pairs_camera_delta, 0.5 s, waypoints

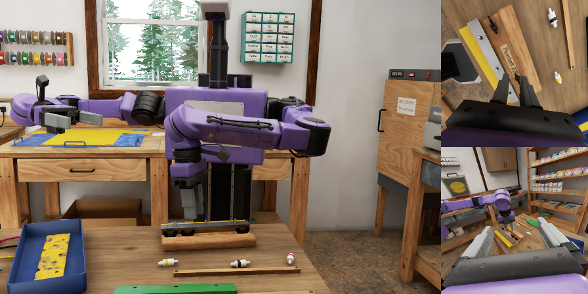R -344 -64 981, 88 18 -44, -47 12 -88, 94. L -63 153 937, 10 99 13, -42 16 -89, 26. Camera 413, 2 -98 -20

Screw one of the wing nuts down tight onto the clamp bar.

R: position x=+0 y=+0 z=+0 rotation rx=+0.0 ry=-0.6 rz=-0.1 | L: position x=-13 y=+4 z=-7 rotation rx=+2.0 ry=-34.3 rz=+0.9
